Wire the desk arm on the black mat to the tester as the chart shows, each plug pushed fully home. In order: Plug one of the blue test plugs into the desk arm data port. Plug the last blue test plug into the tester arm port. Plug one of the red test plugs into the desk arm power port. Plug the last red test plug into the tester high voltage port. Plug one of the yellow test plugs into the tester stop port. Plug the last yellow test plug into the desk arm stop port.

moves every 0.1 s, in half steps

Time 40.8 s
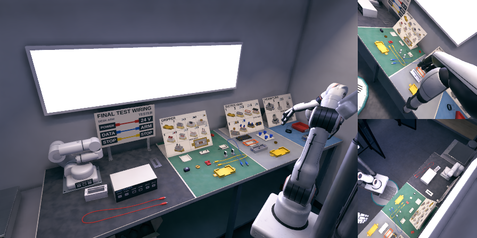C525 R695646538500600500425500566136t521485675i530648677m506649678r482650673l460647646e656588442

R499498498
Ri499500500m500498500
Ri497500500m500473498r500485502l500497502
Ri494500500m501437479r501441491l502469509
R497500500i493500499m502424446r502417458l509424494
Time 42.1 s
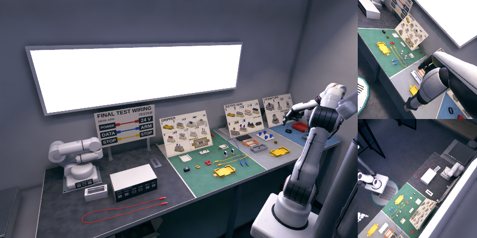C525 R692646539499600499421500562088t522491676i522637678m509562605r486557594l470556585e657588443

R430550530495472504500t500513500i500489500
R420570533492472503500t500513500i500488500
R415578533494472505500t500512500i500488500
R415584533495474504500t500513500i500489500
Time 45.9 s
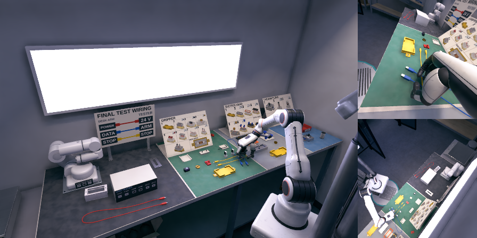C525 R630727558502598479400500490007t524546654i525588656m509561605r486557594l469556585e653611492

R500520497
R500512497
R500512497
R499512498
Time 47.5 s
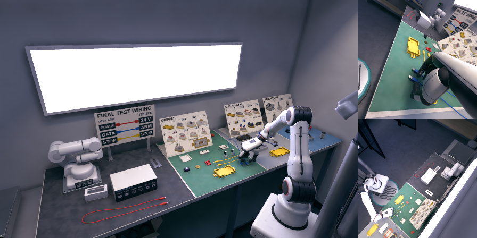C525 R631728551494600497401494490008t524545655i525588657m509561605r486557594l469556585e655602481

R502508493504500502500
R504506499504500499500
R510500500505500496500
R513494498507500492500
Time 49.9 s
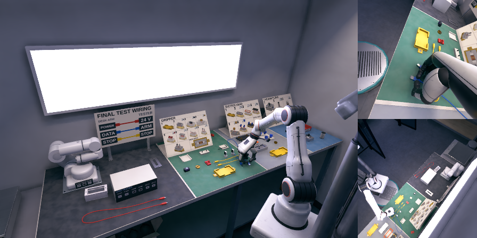C525 R635729550527596493405526482000t524552655i526579654m509562605r486557594l470556585e648601480

R520514503476492525500t500496500i498512504
R520520503480494530500i498511504
R516522501488496527500i498509505
R510520497495496516500
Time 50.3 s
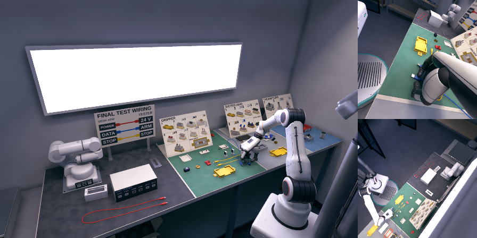C525 R636730551510598482403505476005t524548655i526587654m509562605r486557594l470556585e654609491

R506520498498498504500t500504500i498507505
Rt500506500i499500503
Ri499499503
Rt500503500i500499503
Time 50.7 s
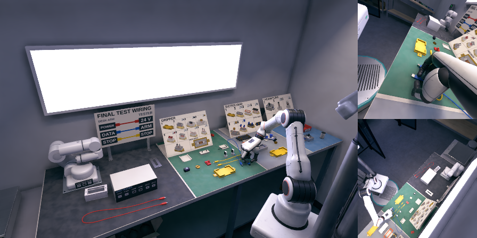C525 R636730551504598481403499475001t524553655i525587654m509562605r486557594l470556585e654610492

Rt500502500i500499503
Rt500502500
Rt500503500i499499503
Rt500503500
Rt500503500i499499504
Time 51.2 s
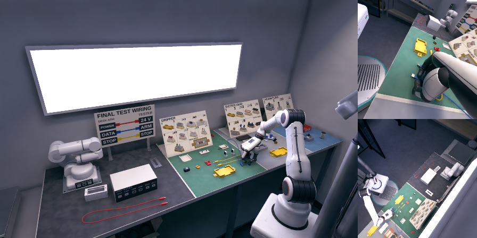C525 R636730551504598481403499475000t524557655i526584653m509562605r486557594l470556585e654610492

Rt500503500
hold
Ri499500504
Ri499500504
Ri499500504
Ri499500504
Ri499500504
Ri499500504
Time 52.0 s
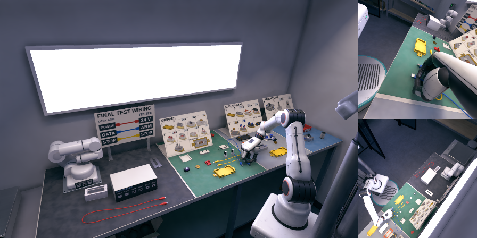C525 R636730551504598481403499475000t524559655i526580653m509562605r486557594l470556585e654610492

Ri499500504
R506516495i499500504
R506512495
R504504495i499500504
R504494495t500501499i500499503
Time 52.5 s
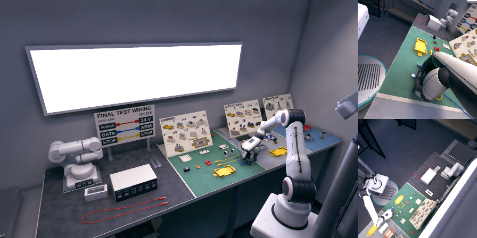C525 R637730551505598481403500475000t524558655i526577655m509562605r486557594l470556585e654610491

R502482496i500498502
R500470497i500496501
R499462498t501505498i500497499r500500499l500500499
R499470498t502511495i502492495m500500496r500500496l500500497
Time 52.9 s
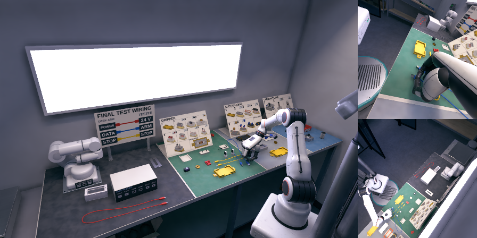C525 R637724551505598481403500475000t524558655i526576657m509562605r486557594l470556585e654608489

R500482497t503516491i503487491m500500495r500500496l501500496
R500492497t503517490i503485491r500500496l501501496
Rm500500496r500500496l501501496
Rm500500496r500500496l501501497
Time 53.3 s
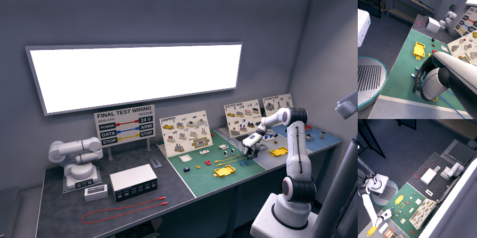C525 R637722551506598481403500475000t524561654i527575656m509562599r486557588l470557579e654607488

Rm500500496r500501496l500501497
Rt503516491m500500497r500500497
R496482505500502500500t502511493i502490494m500500499r500500499
R492460513500506500500t501498498i500501498m500499504r500499503l500499502
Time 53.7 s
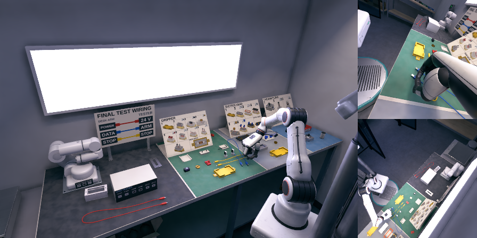C525 R637720551505598480403500475000t524561654i527575656m509562595r486557585l470558576e654607488

R479456536500514500500t501487501i499510501m500498506r499502507
R466468558498520501500t500486501i498512501m500497506r499501506l501497505
R472502546498518501500m500499504r499501505l501498504
R486534515500512500500m499501503l501499504
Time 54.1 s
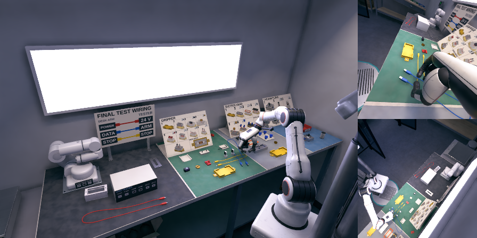C525 R631715561503598478401500487005t524547655i525587656m509559602r486558592l470555581e653609490

R495536496r500499502
R498516494m500501502l500500502
Rm500501502l500501502
R500500497
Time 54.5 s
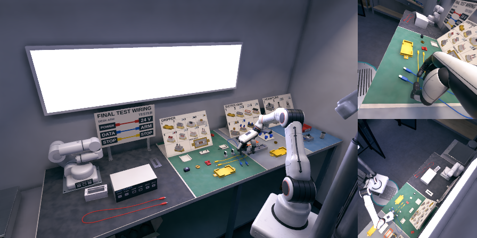C525 R631720560503598479401500489008t524546655i525588656m509561605r486557594l470555584e653610491

hold
hold
hold
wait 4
R499502486505500504500
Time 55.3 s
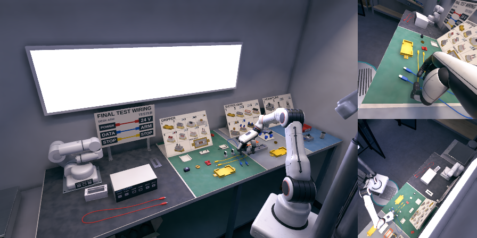C525 R631720560502598479401500489008t524546655i525588656m509561605r486557594l470556585e653610491

R501506472513502508500
R503514458522502509500
R503520450524502512500
R503526458519502508500
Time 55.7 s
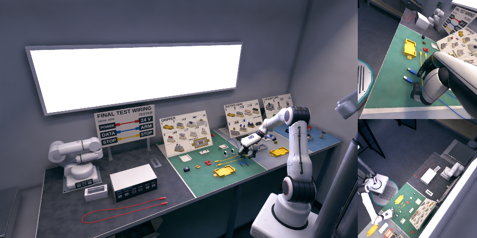C525 R630723553495600492401495490008t524546655i525588656m509561605r486557594l470556585e654603482

R504528475512500506500
R502524489
R499516496
R499512498502500499500
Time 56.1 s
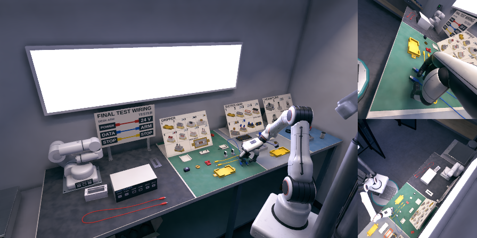C525 R631729550493600498401493490008t524546655i525588656m509561605r486557594l470556585e655602481

R500512497504500499500
R506506498504500499500
R512498499505500496500
R514492499508502491500
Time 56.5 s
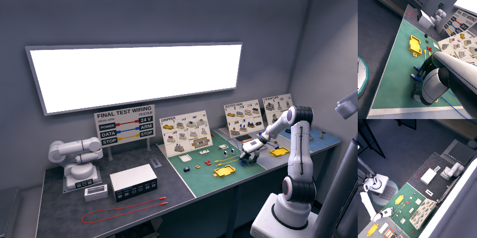C525 R632730550494600500401494490008t524546655i525588656m509561605r486557594l470556585e655601480

R513490498512502489500t500502500i500498500
R510490497510502487500t500502499i500498499m500501500r500500499l501500499
R509492498511502484500t501506498i501494498m500500496r500501496l501500496
R508494497509504486500t501510496i502490496m500500495r500500496
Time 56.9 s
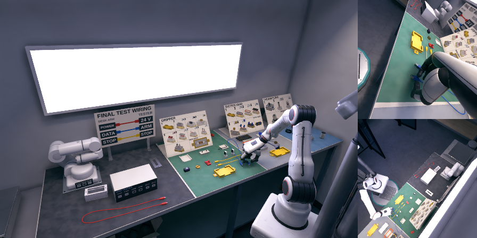C525 R635729551504600509400505492004t524548654i525586656m509562604r486557592l470556583e654597474

R509496496510504490500t501509496i502491496m500500495r500500496l501500496
R510500497510504493500t501508497i501493497m500500495r500500496l501501496
R508504497506504495500t499494504i499503504m500501506r500500504l500500504
R502504499t499497505i499501505l500499505
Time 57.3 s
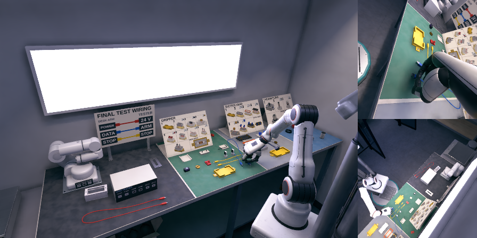C525 R638729551510598515401511495000t525557651i527578653m509561599r486557589l470556580e653595469

R498504497500500503500t499499503i499500503
R493506498t500504501i500499503
R490506497498498504500t500505500i500498502
R487506500495496506500t500504500i500498502
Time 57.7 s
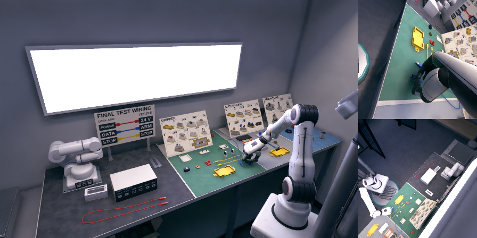C525 R636729551508599514401509495000t525556655i527574655m509562605r486557594l470555584e653595470

R487506500488494507500t500501499i499502501
R486506501481492502500t500500498i499504501
R483506500480492493500t500497499i499506502
R484508499481494474500t500496499i499507502
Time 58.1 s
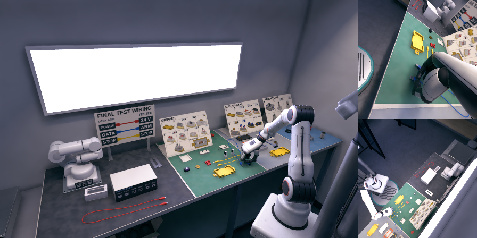C525 R634729551507600503401507489000t524554655i527575654m509562606r486557594l470555584e652599476

R490508500486494461500t500497500i498508503
R504508502487492470500i498509504
R518506504486492488500t500497501i498510505
R524510505480492510500t500496500i497513505
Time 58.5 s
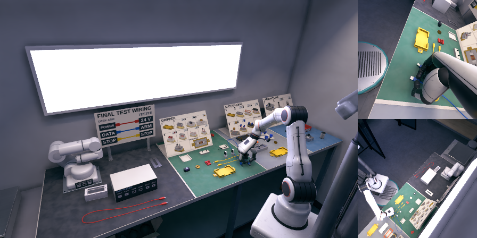C525 R635729551526596493405524482000t524551655i526580654m509562606r486557594l470555584e648602481

R521514504475492526500i497512505
R518520504480494530500i498511505
R514522502489496526500
R510522500495498514500i498507506
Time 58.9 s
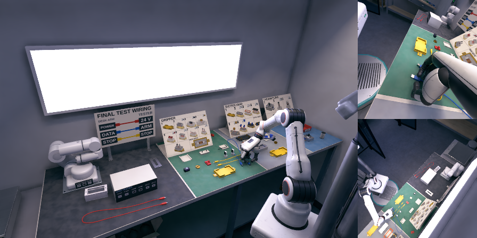C525 R636730551506598481403501475006t524547654i525588654m509562606r486557594l470555584e654610491

Rt501504500i499504504
R505520496t500506500i499499503
R505520496499498496500
Ri500499503
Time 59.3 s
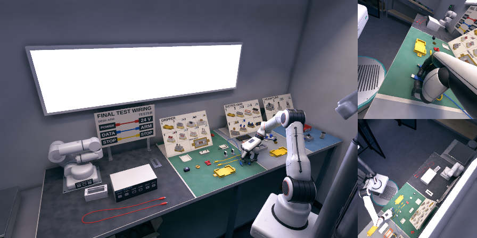C525 R636730551503598480403498475002t524552654i525588654m509562606r486557594l470555584e655611492

Rt500502500i500499503
hold
Rt500502500i498504503
Rt500503500
Ri499504504
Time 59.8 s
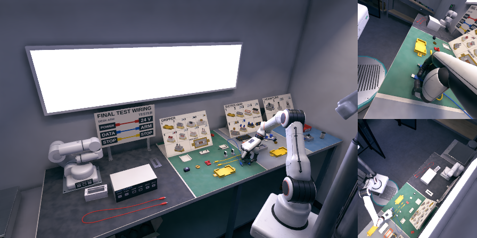C525 R636730551504598480403499475000t524555655i526587652m509562606r486557594l470555584e655611492

Rt500503500i499505504
Rt500503500
Rt500499500i499504504
R503516498t501504497i500498502m500499497r500501498l500501498
Rt502509494i501493500m500499495r500500496l501500496
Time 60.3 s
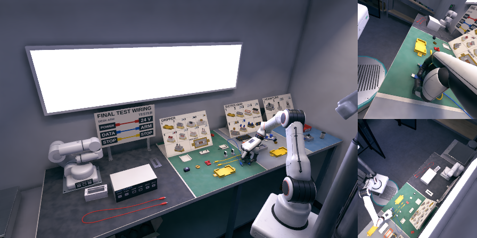C525 R636730551504598480403498475000t525560653i526587652m509562604r486557592l470556583e655611492

Rt502514492i501488498r500500496l501501496
Ri501490498m500500495r500500496l501501496
R502512496t501510495i500493500m500500495r500500496l501501496
R502506496t502510495i501494500m500500496r500501496
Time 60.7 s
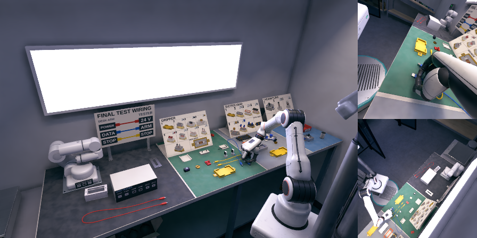C525 R637731551504598480403499475000t525564651i527581650m509562597r486557587l470557578e655611492

R502498496m500500496r500501496l500501497
R501486494t502511495i501492499m500500496r500501496l500501497
R499474496t501511495m500500496r499501496l500501497
R499464498t499495503i499504504m499500511r499499510l500498509
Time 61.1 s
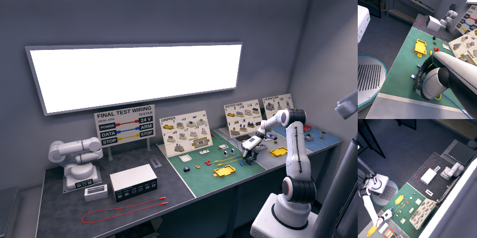C525 R637727551505598480403500474000t525565652i526580653m509561593r486558582l470558575e654610491

R499464498i499500504
R499474498r500500509
R500484497i500496501m500501503
Ri501495500
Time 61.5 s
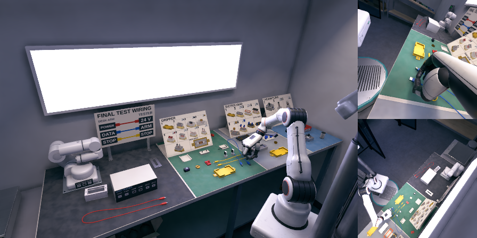C525 R637722551505598480403500474000t524560654i526581657m509561605r486557594l469556584e654607488

Ri501494499
Ri501494499
Rt501505498i501495497m500500499r500500499l501500499
R500496500t501508496i501493496m500500498r500500497l501500498
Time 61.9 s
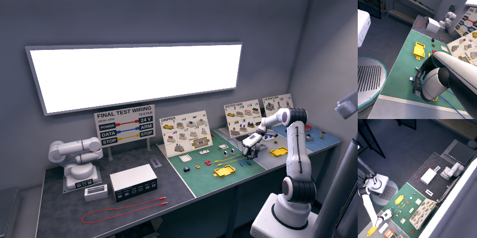C525 R637722551505598480403500474000t525560655i527577657m509561604r486557593l470556584e654608488

R498482501500500503500t500503497i500498497r500500498
R495468506t500492500i499505499m500500501r500500501l500500501
R486458525498500507500t500485502i499510500
R478458541497498512500i499510501m500500502r500500502
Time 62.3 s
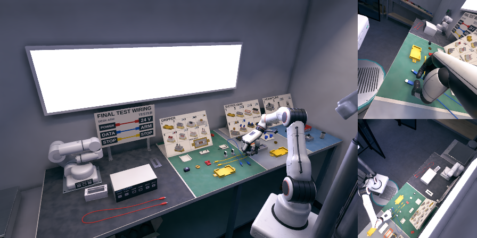C525 R635715555501598479404495474001t525550655i526584656m509561605r486557593l470556584e654608489

R475484544495498514500t500492500
R478514534495498514500t500498499
R488532517497498510500
R497532500499500506500
